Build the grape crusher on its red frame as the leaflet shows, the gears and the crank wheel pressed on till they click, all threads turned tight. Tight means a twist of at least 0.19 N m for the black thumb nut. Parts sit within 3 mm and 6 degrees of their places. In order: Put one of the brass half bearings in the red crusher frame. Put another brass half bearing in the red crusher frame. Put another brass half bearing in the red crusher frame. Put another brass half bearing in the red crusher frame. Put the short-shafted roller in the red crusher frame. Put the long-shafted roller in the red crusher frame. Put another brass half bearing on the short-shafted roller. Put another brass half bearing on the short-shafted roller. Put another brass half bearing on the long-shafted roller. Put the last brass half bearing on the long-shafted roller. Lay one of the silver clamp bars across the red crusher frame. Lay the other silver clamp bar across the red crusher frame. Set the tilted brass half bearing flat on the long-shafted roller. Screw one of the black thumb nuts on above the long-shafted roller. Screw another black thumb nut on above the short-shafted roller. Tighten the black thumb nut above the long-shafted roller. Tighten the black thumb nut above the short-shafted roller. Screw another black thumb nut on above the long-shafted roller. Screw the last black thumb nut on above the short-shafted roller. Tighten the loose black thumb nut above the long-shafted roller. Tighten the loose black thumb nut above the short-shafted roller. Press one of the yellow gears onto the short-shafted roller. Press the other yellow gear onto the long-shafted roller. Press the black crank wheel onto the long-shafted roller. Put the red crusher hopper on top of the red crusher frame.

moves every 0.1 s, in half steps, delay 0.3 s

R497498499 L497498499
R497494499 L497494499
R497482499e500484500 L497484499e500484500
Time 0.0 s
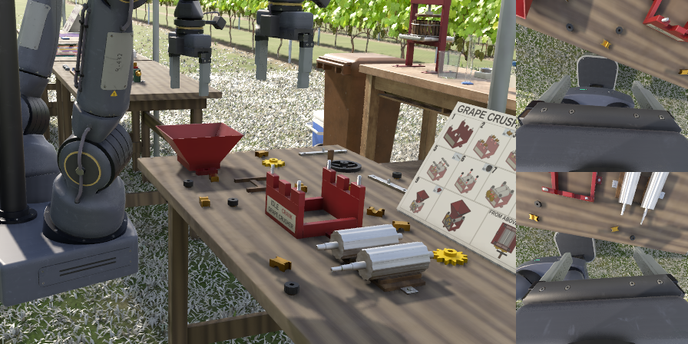C516 R515539562500600500562500422110e447492524 L465555630500600500562500422110e387492643

R497468502e500466500 L497470499e500466500
R496456500e500456500 L497456499e500456500
R497446499e503458501 L496446500e500456500
R497448499e504460500 L497450499e500460500
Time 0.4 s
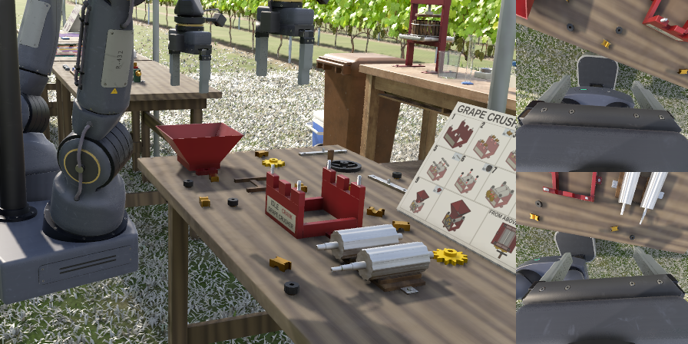C516 R515536562500600500562500422110e447491524 L465552630500600500562500422110e388490643

R497454499e502460499 L498452501e500460500
R497458502e502458499 L498456501e500458500
R496458500e500458500 L496458500e500458500
R497458499e500458500 L497460499e500458500
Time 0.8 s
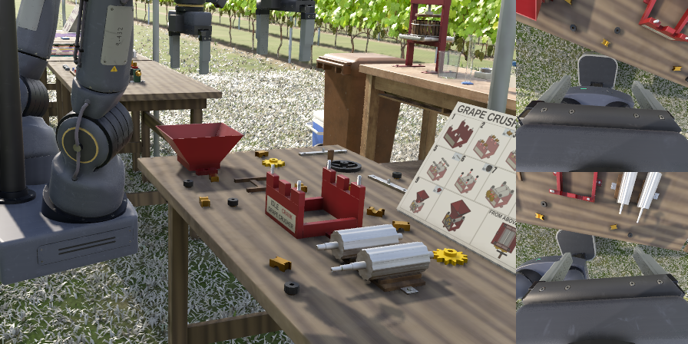C516 R515525562500600500562500422110e448482524 L465542630500600500562500422110e387481643

R497458499e500458500 L497460499e500458500
R497460499e500458500 L497462499e500458500
R496470500e497458499 L496470500e501460502
R496484500e497474499 L497484502e501474502
